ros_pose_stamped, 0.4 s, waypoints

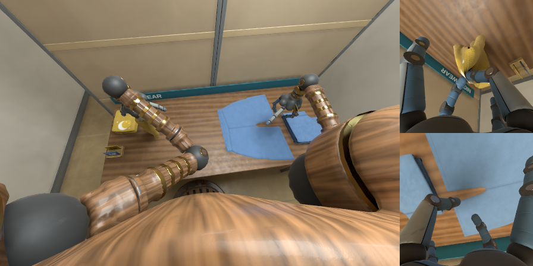R 547 -658 188, 0 0 -100, 87 49 0, 45, tips 0 -33 179, 146 0 157, 0 32 179, -146 0 158. L 599 231 336, 29 -1 -96, -96 2 -29, 0, tips 0 12 174, 116 0 177, 3 -7 173, -116 0 177. Base. Camera 98 -15 970, 44 -7 -89, -16 -99 0
right_pose: {position: {x: 0.5472, y: -0.6579, z: 0.1884}, orientation: {x: -0.503, y: -0.865, z: 0.002, w: 0.001}}
right_gripper: {position: 0.0455}
right_thumb: {thumb_x: 0.0000, thumb_y: -0.0327, thumb_z: 0.1791}
right_index: {index_x: 0.1461, index_y: 0.0000, index_z: 0.1572}
right_middle: {middle_x: -0.0001, middle_y: 0.0324, middle_z: 0.1787}
right_ring: {ring_x: -0.1455, ring_y: 0.0000, ring_z: 0.1578}
left_pose: {position: {x: 0.5992, y: 0.2306, z: 0.3361}, orientation: {x: -0.690, y: 0.708, z: -0.106, w: 0.102}}
left_gripper: {position: 0.0000}
left_thumb: {thumb_x: 0.0000, thumb_y: 0.0124, thumb_z: 0.1742}
left_index: {index_x: 0.1159, index_y: 0.0000, index_z: 0.1773}
left_middle: {middle_x: 0.0026, middle_y: -0.0071, middle_z: 0.1726}
left_ring: {ring_x: -0.1158, ring_y: 0.0000, ring_z: 0.1769}
base: {forward: 0.0000, left: 0.0000, turn_left: 0.000}

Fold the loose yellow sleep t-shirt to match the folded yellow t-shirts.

right_pose: {position: {x: 0.5472, y: -0.6579, z: 0.1883}, orientation: {x: -0.503, y: -0.865, z: 0.002, w: 0.000}}
right_gripper: {position: 0.0460}
right_thumb: {thumb_x: 0.0000, thumb_y: -0.0329, thumb_z: 0.1792}
right_index: {index_x: 0.1463, index_y: 0.0000, index_z: 0.1570}
right_middle: {middle_x: -0.0001, middle_y: 0.0329, middle_z: 0.1789}
right_ring: {ring_x: -0.1455, ring_y: 0.0000, ring_z: 0.1582}
left_pose: {position: {x: 0.5719, y: 0.2082, z: 0.3271}, orientation: {x: -0.693, y: 0.705, z: -0.105, w: 0.103}}
left_thumb: {thumb_x: 0.0000, thumb_y: -0.0064, thumb_z: 0.1610}
left_index: {index_x: 0.1156, index_y: 0.0000, index_z: 0.1774}
left_middle: {middle_x: 0.0002, middle_y: 0.0192, middle_z: 0.1515}
left_ring: {ring_x: -0.1162, ring_y: 0.0000, ring_z: 0.1768}
base: {forward: 0.0001, left: 0.0001, turn_left: 0.000}
